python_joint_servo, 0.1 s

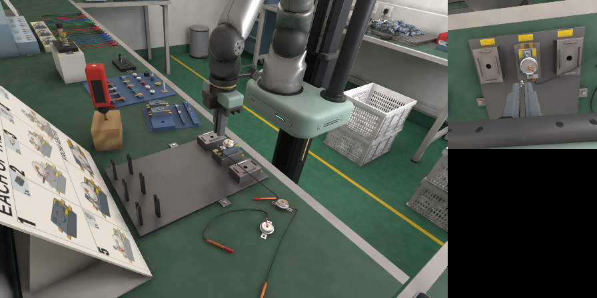R joints -35 20 -15 128 9 33 13, 399 138 105, -1 -1 -100, 2 100 -1, 6. Torso joints 465. Base. Camera 772 632 503, -50 -63 -60, -82 57 8
arm.servo_j([-0.603, 0.347, -0.266, 2.239, 0.158, 0.580, 0.235])
arm.gripper.move(0.006)
torso.move(0.465)
base.move(0.000, 0.000, 0.000)

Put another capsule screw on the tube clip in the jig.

arm.servo_j([-0.629, 0.398, -0.270, 2.231, 0.217, 0.532, 0.192])
arm.gripper.move(0.004)
